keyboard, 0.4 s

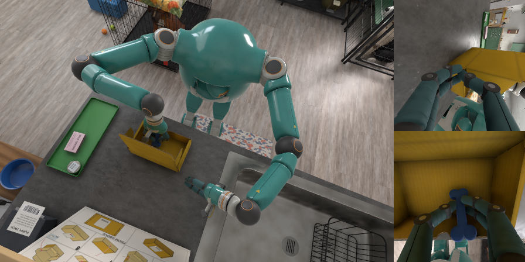R -104 789 300, -4 99 -11, -93 0 36, 9, tips 0 -13 145, 12 11 144, -12 16 146. L 31 740 118, -71 53 46, -45 -85 29, 0, tips 0 5 144, 12 -3 146, -12 -3 146. Base. Camera 829, 7 92 39, 100 -8 0

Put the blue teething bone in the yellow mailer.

R> f7 x9
